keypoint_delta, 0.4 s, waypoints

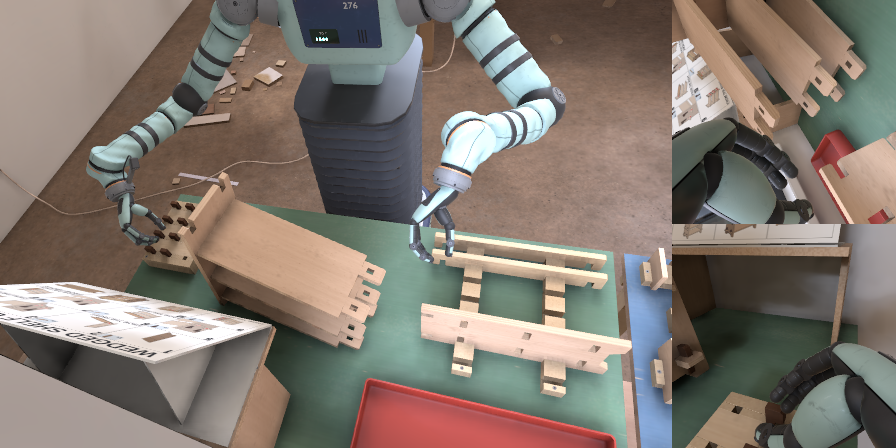R -553 802 594, 68 70 -20, -27 0 -96, 20, tips 13 23 104, 17 55 105, 3 56 105. L 76 685 407, 18 62 -76, 98 -9 16, 20, tips 13 -23 104, 18 -56 105, 3 -56 105. Base. Camera 1692, -12 81 58, 99 15 0

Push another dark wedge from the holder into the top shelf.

R500500500502499505499499496t500499500m500500500 L528468430508552569524543549t500500500i500500500m500500500
